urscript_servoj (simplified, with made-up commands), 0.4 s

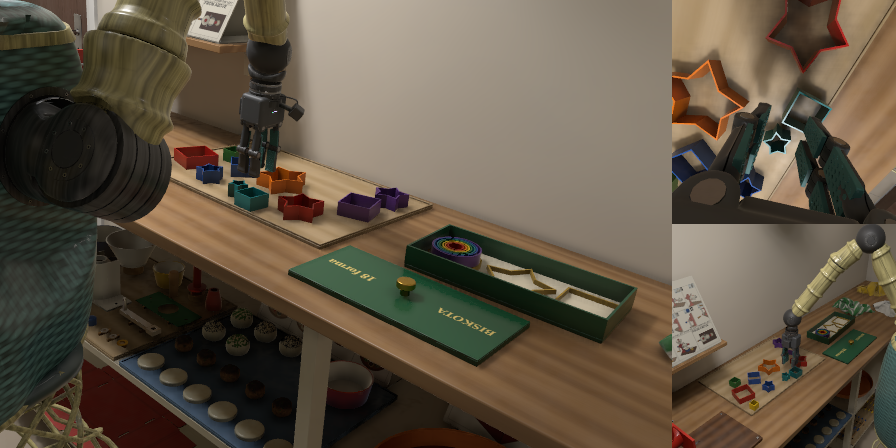R joints 152 -2 14 117 -4 -34 111, 637 -81 92, 0 6 -100, -100 9 0, 41. Torso joints 566. Base. Camera -545 -835 533, 84 40 -37, 46 -88 9
servoj([2.6480, -0.0264, 0.2482, 2.0479, -0.0644, -0.5901, 1.9418])
rq_move(162)
set_torso([0.566])
set_base([0.000, 0.000, 0.0000])

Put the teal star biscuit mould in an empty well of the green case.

servoj([2.6297, -0.1296, 0.2910, 2.0124, -0.0446, -0.5966, 1.9992])
set_base([0.000, 0.000, 0.0001])
